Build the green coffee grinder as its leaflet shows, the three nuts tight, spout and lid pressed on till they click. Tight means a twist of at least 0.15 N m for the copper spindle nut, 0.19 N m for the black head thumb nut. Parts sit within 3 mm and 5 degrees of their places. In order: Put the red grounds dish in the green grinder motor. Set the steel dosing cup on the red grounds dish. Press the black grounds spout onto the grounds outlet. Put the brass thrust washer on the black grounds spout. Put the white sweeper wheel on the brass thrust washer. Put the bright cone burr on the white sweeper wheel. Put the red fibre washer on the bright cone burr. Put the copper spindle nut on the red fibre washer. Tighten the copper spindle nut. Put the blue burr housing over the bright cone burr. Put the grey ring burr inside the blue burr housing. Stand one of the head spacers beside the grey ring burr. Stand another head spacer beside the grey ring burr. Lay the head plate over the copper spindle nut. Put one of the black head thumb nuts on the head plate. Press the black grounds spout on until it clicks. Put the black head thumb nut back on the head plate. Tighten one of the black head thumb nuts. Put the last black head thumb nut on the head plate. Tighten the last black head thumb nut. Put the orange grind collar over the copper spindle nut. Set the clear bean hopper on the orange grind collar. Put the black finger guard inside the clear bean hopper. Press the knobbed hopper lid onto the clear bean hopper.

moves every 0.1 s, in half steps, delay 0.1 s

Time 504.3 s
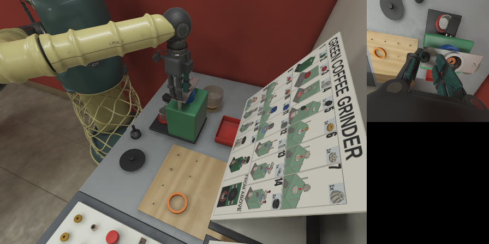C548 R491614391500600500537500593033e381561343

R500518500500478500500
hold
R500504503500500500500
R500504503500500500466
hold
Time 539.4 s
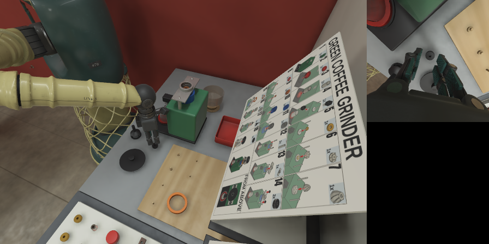C548 R461670377500600501523501403037e361561335

R500512500498498499500
R500502500
R500500500500500500500
hold
R500502500
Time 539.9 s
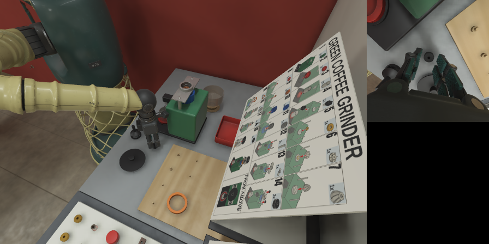C548 R461673377500600500524500403037e362562335

R500510500
R501520498
R504524498
R504522498
R503518500e505518497
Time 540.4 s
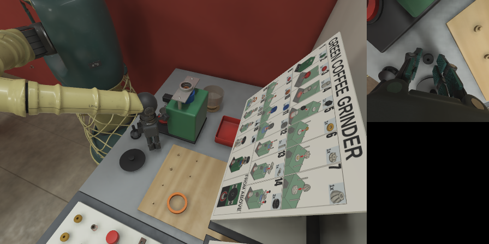C548 R461677377500600500524500403037e363564335

R500514500
R500508500
hold
hold
R500500500500500500474
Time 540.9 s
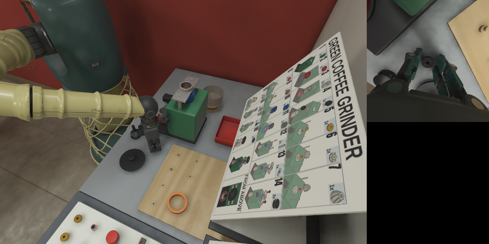C548 R461679376500600500524500403037e364566334

hold
hold
hold
hold
hold
R500486500
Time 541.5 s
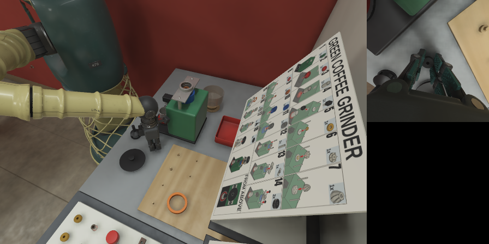C548 R461679376500600500524500403022e364566334

R500470500
R500462503500498500500
R502458504500496500500e490480502
R506442505500492500500e489476504
R509426505500486500500e491468508
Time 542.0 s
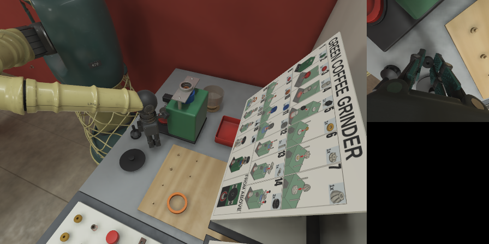C548 R462670377500600500527500404022e361560335

R511410509500482500500e487458510
R512404510500480500500e488458511
R515400510500478500500e492458514
R516400513500476503500e494462513
R520400513500472503500e502468514
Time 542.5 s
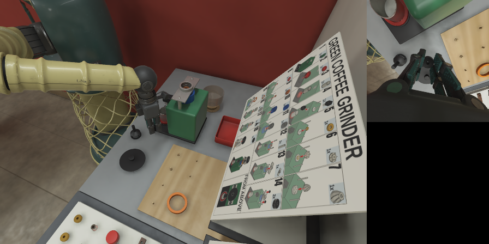C548 R465645379501600500544500410022e358549338

R524404514500470500500e505466517
R531406512500474500500e511466519
R537408512500478500500e519472521
R551420520500476500500e537478524
R563438530500472500500e556486527
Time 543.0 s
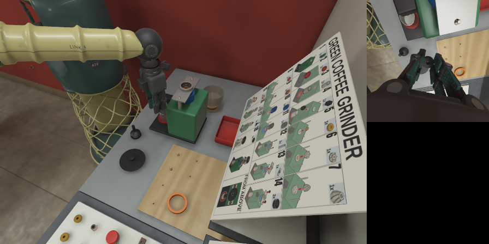C548 R473619382500600500565500424022e363541344

R572458538500470500500e570494531
R574476542500472500500e573504530
R561490536500476500500e561508526
R543498527498482499500e543506519
R524508514500490497500
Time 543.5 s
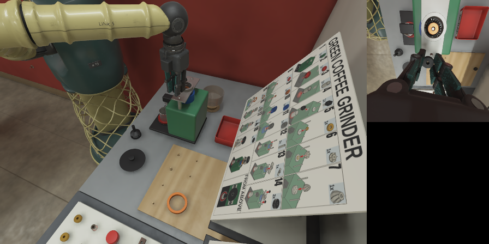C548 R491610392499600500582501442022e380541351

R511516506
R503512500500498500500
hold
hold
hold
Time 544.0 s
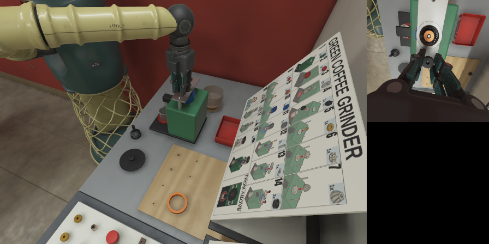C548 R493613393500600500584500445022e381542351

hold
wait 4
R497502497
R495504493
R493504492
R493504492
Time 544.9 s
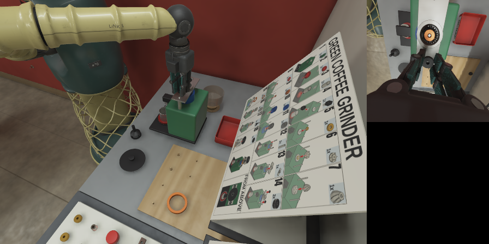C548 R493613392500600500584500445022e380542350

R495504493
R495506493
R497508495
R498508499
R500508500
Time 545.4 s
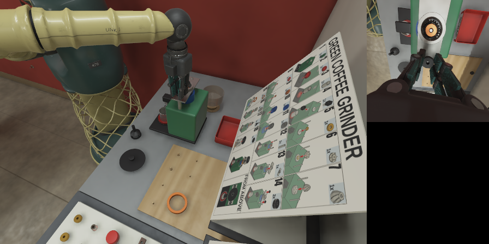C548 R491615390500600500584500445022e379543349

R500510500
R500508500e501510496
R500506500
R500506500
R502506501
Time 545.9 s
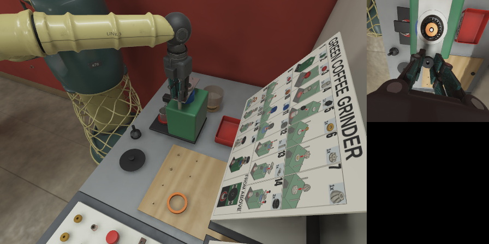C548 R491617390500600500584500445022e379544349

R500506500
R500500500500500500500
hold
hold
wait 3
R500500500500508500500
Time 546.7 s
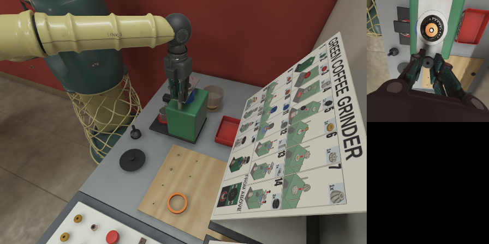C548 R491618390499600500584501445022e380544349

R500498500498546499500
R500498500498584499500e496464517
R500498500500602500500
R500498500500606500500e498458524
R500498500498606499500e498458524
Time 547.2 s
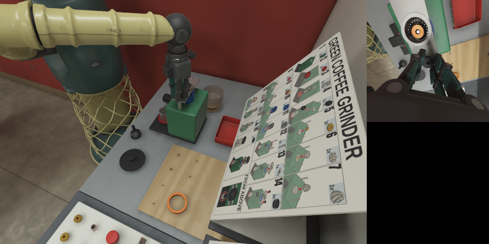C548 R491618390500600500535500406022e379536354

R500496500500606500500
R500496500500606500500e501450534
R500496500500604500500
R500496500500606500500e503452541
R500496500500606500500
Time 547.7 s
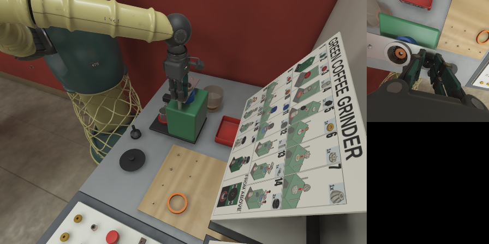C548 R491618390500600500440500420022e380523363

R500496500500604500500e507452546
R500496500500606500500e508452550
R500496500500606500500e510452554
R500496500500606500500e511452560
R502496501500606500500e513454564
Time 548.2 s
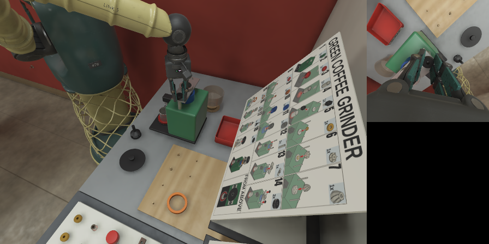C548 R491618390500600500400500507022e382510377

R500496500500598500500
R500496500500560500500
R500496500499522502500e503492512
hold
hold
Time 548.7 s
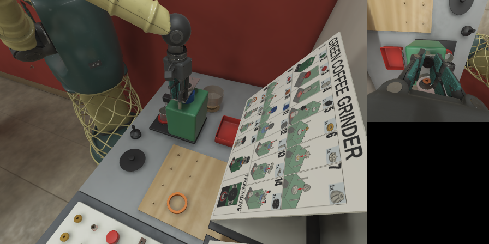C548 R491618390500600500421500561022e384504386

R499500502500500500500
hold
hold
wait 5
R500500500500500500514
R500498500500500500511
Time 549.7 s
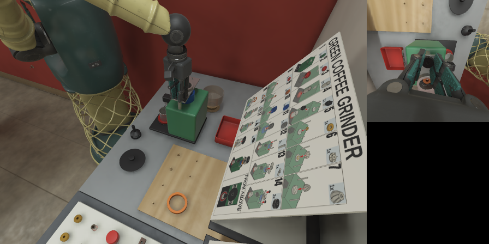C548 R491618390500600500421500561022e384504386

R500496500
R502496501500498500500
hold
R500492500500490500500
R500480500499476502500
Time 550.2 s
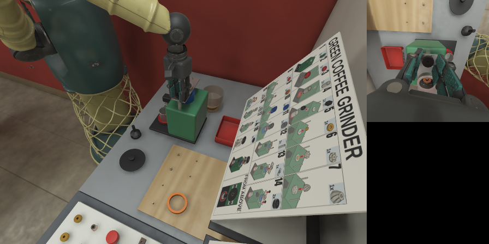C548 R491617390501600500420500560033e384504385

R500480500499450502500e488516467
R500490500500422500500e487534446
R500500497502406501500e486542440
R500502500500402500500
R500500503500400500500e491546447
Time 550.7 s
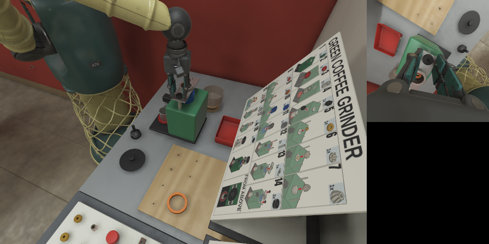C548 R491614390500600500400500500033e380512373

R500500503500402500500e494550447
R500502497500402500500
R498502499500402500500e497546456
R499500502500402500500e497548459
R502500501500402500500e499546463
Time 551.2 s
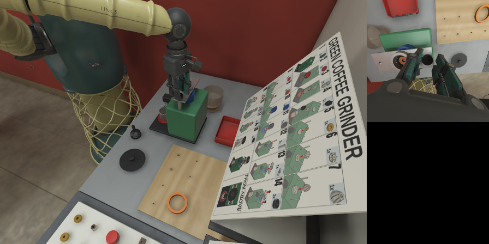C548 R491614390500600500442500419033e379525361

R500502500500402500500e501546467
R500502500499402502500e501544470
R499500502497402500500
R502500501500402500500e500540474
R499500502500402500500e501546473
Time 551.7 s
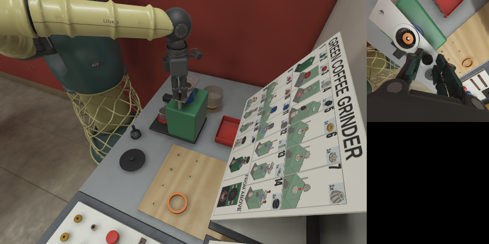C548 R491614390500600500531500405033e379537353

R500502500500402500500
R500500500500402500500e502538481
R500500503500400500500
R500500500500400500500e503538484
R500500500500402500500e503538484
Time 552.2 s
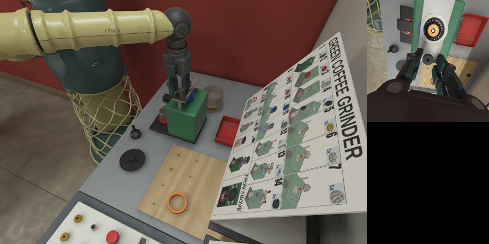C548 R491614390500600500595500469033e379547347

R500502500500402500500e504538485
R502500501500402500500e504532488
R499500502500402500500e504534488
R500500500500402500500
R500502500500400500500e505530491
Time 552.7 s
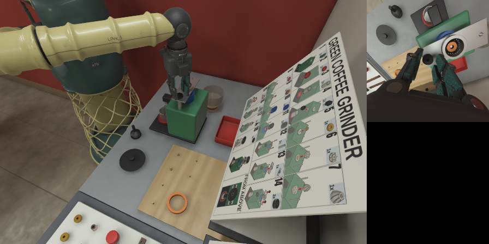C548 R491614390500600500581500558033e380556344

R502500501498400499500e505532491
R500508500500418500500
R500520500500444500500
R499520502500470500500e504522495
R499510502500488500500e503514497
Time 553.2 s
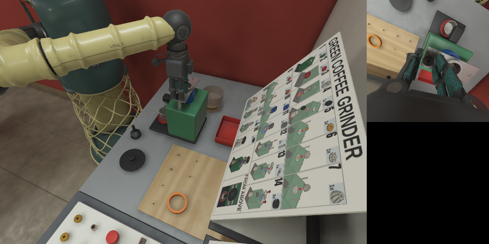C548 R491617390500600500522500598033e381563342

hold
R500498500500500500467
hold
hold
hold
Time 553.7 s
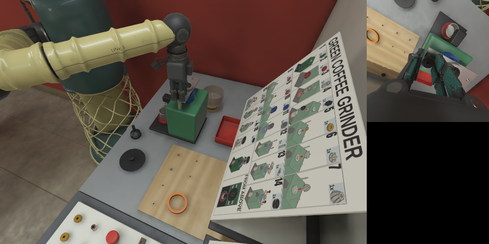C548 R491617390500600500519500598023e381564342

R500500500500502500500
R500500500500528500500
R500500500500570500500e498478506
R500500500500598500500e495474506
R500500500500604500500e497474507
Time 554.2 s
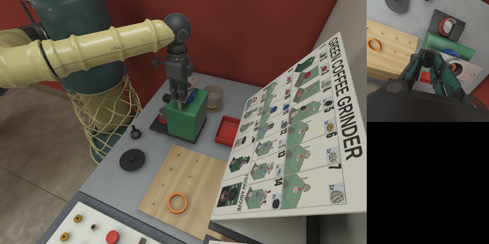C548 R491617390500600500551500586023e381560343

R500500500499604502500e498472509
R500500500500604500500
R500500500500604500500e496464512
R500500500499604502500e498470512
R500500500500604500500
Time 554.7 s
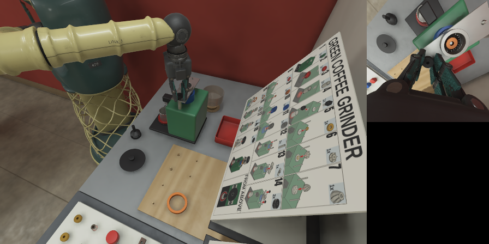C548 R491617390500600500600500504023e380551346

R500500500500604500500e497464516
R500500500499606502500
R500500500500604500500e499464517
R500500500500604500500
R500500500502604501500e501460521
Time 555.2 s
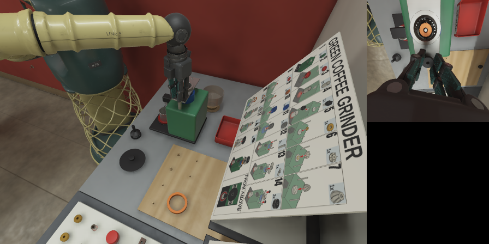C548 R491618390500600500558500419023e379541351

R500500500500604500500e500462523
R500500500500604500500
R500500500502604501500e502456530
R500500500500604500500e502458530
R500500500500604500500
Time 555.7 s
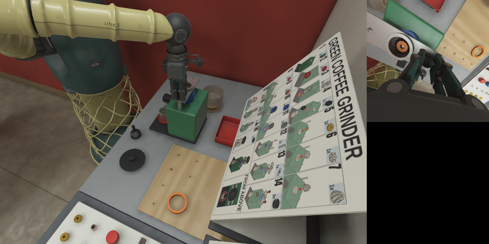C548 R491618390500600500464500407023e379529358

R500498500502604501500e506454538
R500498500500606500500e506456538
R500498500500604500500
R500498500500604500500e507452549
R500498500500604500500
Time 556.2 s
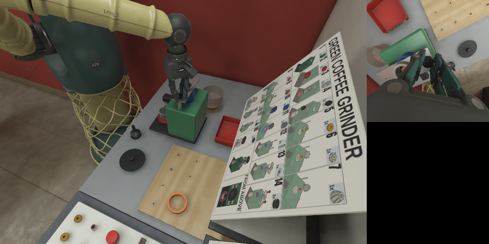C548 R491618390500600500402500479022e381516370

R500498500500604500500e511452557
R500498500500604500500
R500498500500578500500e509468546
R500498500500534500500
hold
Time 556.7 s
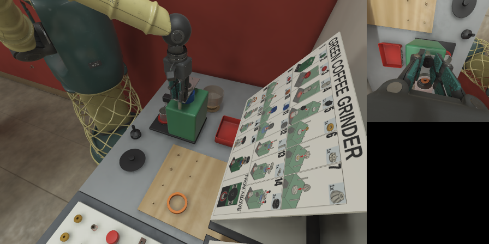C548 R491618390500600500419500559022e383507381

hold
R500498500500500500514
R500498500500500500511
hold
hold
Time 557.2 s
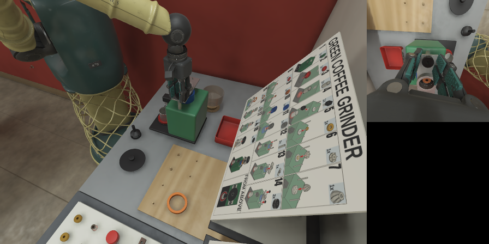C548 R491618390500600500420500560034e383507382

R502498501500496500500
R502486501500482500500
R500478500500464500500
R499484502500436500500e487522462
R499496502497412500500e488540447
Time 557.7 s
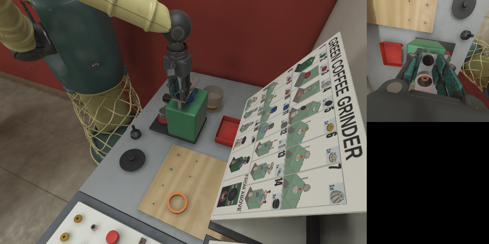C548 R491614390500600500409500542034e381509377

R501502498500402500500
R500502500500402500500e493546448
R500498500500402500500
R499500502500402500500e497546456
R500502500500400500500e497550456
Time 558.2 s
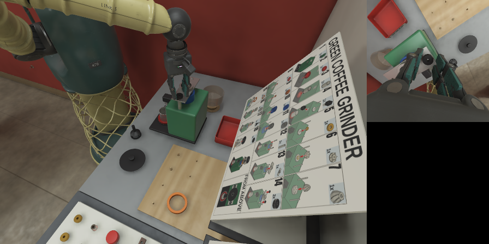C548 R491614390500600500411500454034e379521364

R500502500500400500500e498548460
R500500500499402502500e499546466
R500500500498402499500
R502502501500402500500e500542472
R499500502500402500500e501544473
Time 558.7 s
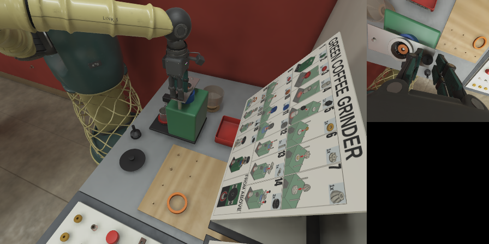C548 R491614390500600500485500401034e379534354

R500500500500402500500e502542476
R500500500500400500500e502540478
R500500500500400500500e503540480
R500502503500402500500e504538483
R502500501498402499500e505536484
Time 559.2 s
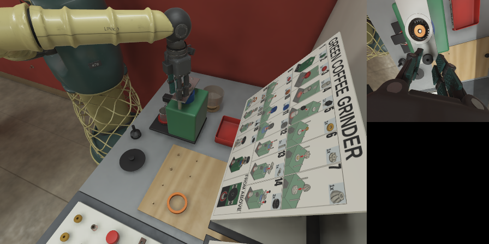C548 R491614390500600500572500430034e379545348

R500500500498402499500
R499500502500402500500e503534487
R499502502499400502500e506538487
R500502500500400500500
R500500500500402500500e503530490
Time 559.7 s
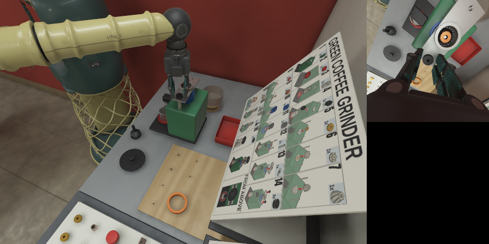C548 R491614390500600500599500516034e380554345

R500500500500402500500e505534491
R501500498500402500500e505532491
R502500501500402500500e503526493
R499504502500408500500e505526494
R499514502500430500500
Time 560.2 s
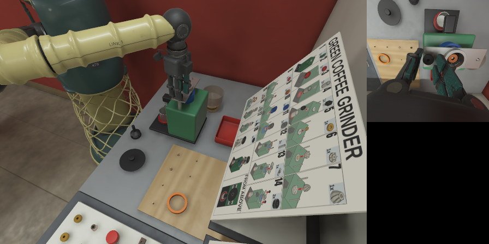C548 R491614390500600500546500589034e381562342

R500522500500456500500e502524494
R500516500498478499500
hold
hold
R500498500500502500467
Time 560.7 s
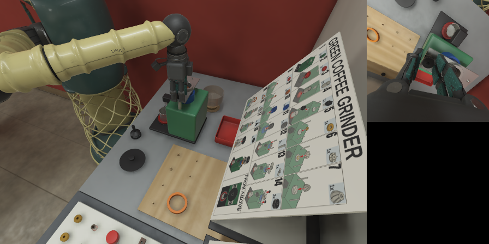C548 R491618390501600500518500598034e381565342

hold
hold
R500500500
R500500500500510500500
R500500500502548501500e500490503
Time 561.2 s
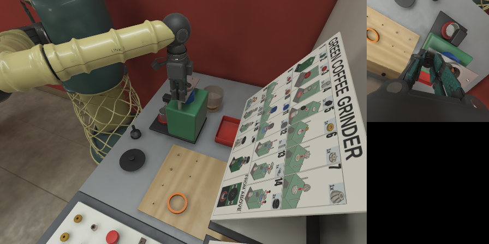C548 R491618390501600500520500598022e381565342

R500500500502586501500e499482504
R500500500500602500500e498476506
R500500500500604500500
R500500500500604500500e497468510
R500500500500606500500e498474509
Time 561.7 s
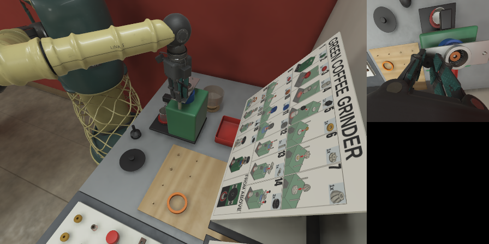C548 R491618390500600500586500551022e380558344

R500500500500604500500
R500500500500604500500e496464512
R500500500500606500500e497470510
R500500500500606500500
R500500500500604500500e497464516
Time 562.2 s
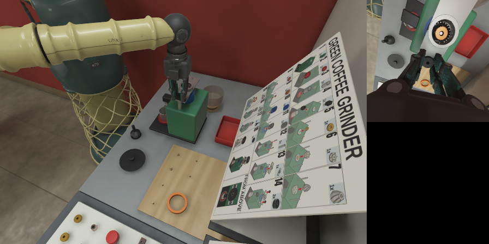C548 R491618390500600500590500456022e380548347

R500500500500604500500
R500500500500604500500e498462519
R500500500500606500500
R500500500500606500500e498460522
R500500500500604500500
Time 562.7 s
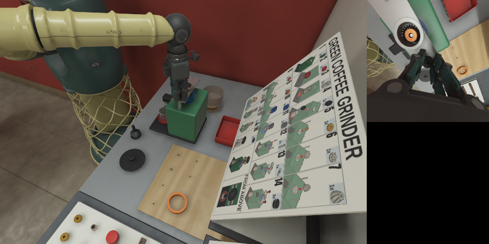C548 R491618390500600500512500401022e379538353

R500500500500604500500e500458526
R500500500500606500500
R500498500500604500500e501456531
R500498500500604500500
R500498500501604498500e503454538
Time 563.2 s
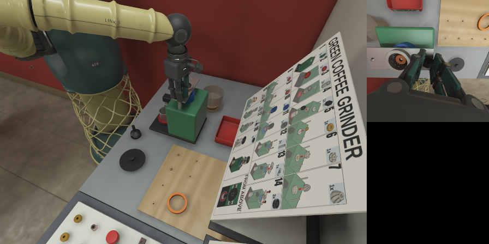C548 R491618390500600500424500436022e380525361

R500498500500604500500e503454541
R500498500500604500500e505452545
R500498500500604500500e507452549
R500498500500606500500
R500498500500596500500e510456554
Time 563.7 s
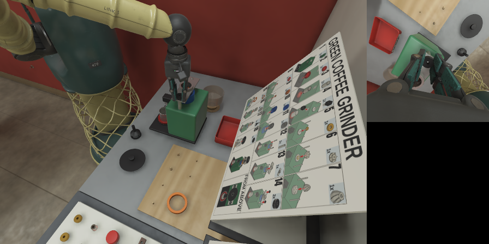C548 R491618390500600501404500529022e382512374

R502498501498556499500
hold
hold
hold
hold
R500498500500500500514
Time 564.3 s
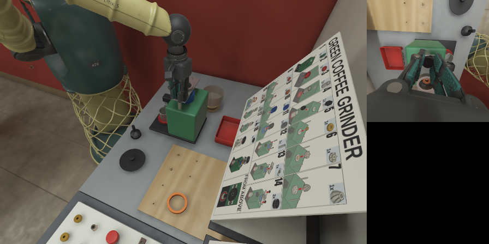C548 R491618390500600500420500560022e383509378

R500498500500500500512
hold
hold
R502498501497496500500
R502486501497484500500
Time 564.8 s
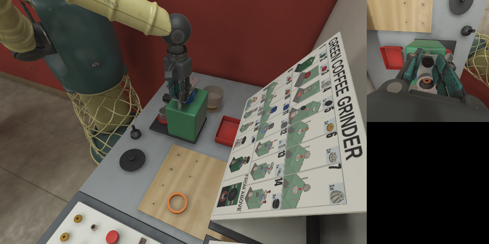C548 R491618390500600500420500560034e383509379

R499478502500464500500e488512477
R497484500500434500500e485530458
R500496497500412500500e489542450
R501502498502404501500
R502500501500402500500e495546452
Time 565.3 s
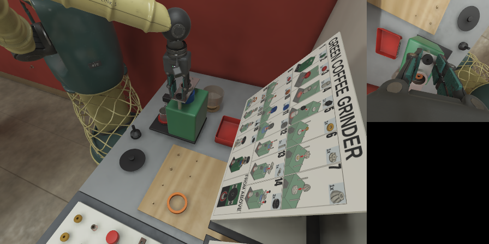C548 R491615390500600500400500509034e380517369

R499500502500400500500
R498500499500402500500e497546459
R500502500500402500500e498548460
R502502501500400500500e500548464
R500500500500402500500e499546469
